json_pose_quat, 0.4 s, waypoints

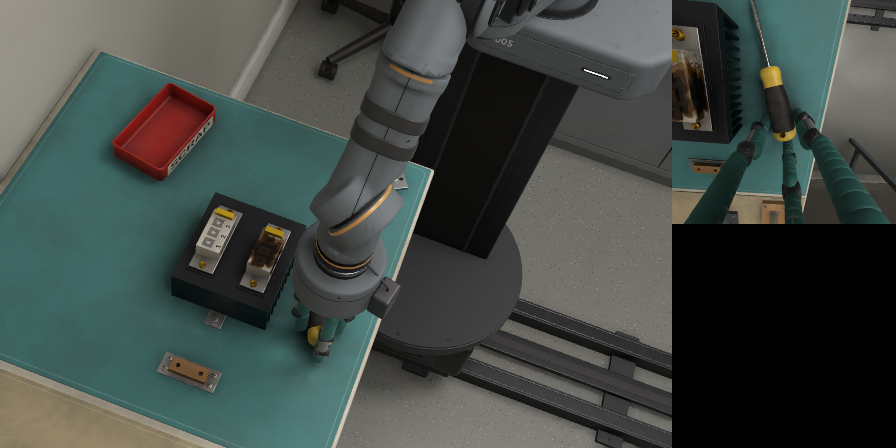R 582 -116 872, -1 0 -100, -74 67 1, 40. Base. Camera 1114 -61 1915, -55 -7 -83, -33 93 14
{"arm": {"position": [0.582, -0.116, 0.872], "rotation": [0.004, 0.406, -0.914, -0.001], "gripper": 0.040}, "base": [0.000, 0.000, 0.000]}

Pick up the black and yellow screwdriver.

{"arm": {"position": [0.513, -0.139, 1.003], "rotation": [0.000, 0.406, -0.914, 0.001], "gripper": 0.038}}
